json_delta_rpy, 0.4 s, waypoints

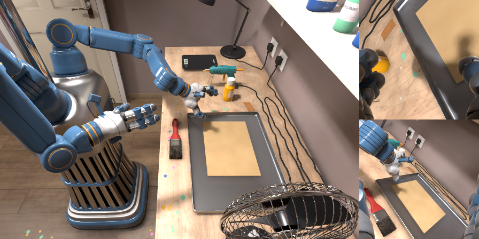R 389 -281 317, 73 68 -7, 65 -64 41, 115, tips 0 -72 116, 15 70 117, -15 70 117. L 634 -35 117, 79 4 -61, -38 -76 -53, 81, tips 0 53 116, 15 -51 118, -15 -51 118. Camera 501 -709 726, 1 69 -72, 100 -2 0

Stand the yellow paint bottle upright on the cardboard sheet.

{"right": {"position": {"x": -0.1, "y": 0.1, "z": 0.2}}, "left": {"position": {"x": 8.1, "y": 67.1, "z": 3.8}, "rotation": {"roll": -17.9, "pitch": -2.3, "yaw": 18.1}, "thumb": {"thumb_x": 0.0, "thumb_y": 0.3, "thumb_z": 0.0}, "index": {"index_x": 0.0, "index_y": 0.5, "index_z": -0.1}, "middle": {"middle_x": 0.0, "middle_y": -0.4, "middle_z": 0.0}}}
